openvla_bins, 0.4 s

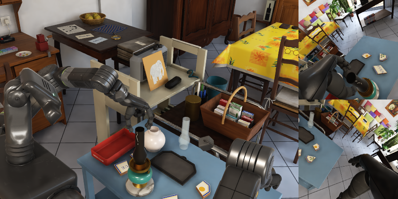R 235 233 704, -2 86 51, 65 -38 66, 96, tips 15 -12 123, 21 106 124, 4 106 125, -13 107 122, -28 104 102. L -35 98 1045, 4 92 40, -92 19 -34, 47, tips 15 -16 124, 24 -78 125, 6 -78 125, -10 -40 66, -21 -39 60. Base. Camera 919, 2 -86 -51

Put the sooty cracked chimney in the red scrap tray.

128 128 128 128 128 128 255 128 128 128 128 128 128 128 128 128 128 128 128 128 128 128 128 146 138 128 128 128 92 128 124 128 128 134 128 128 132 128 128 128 128 128 128 128 128 128 128
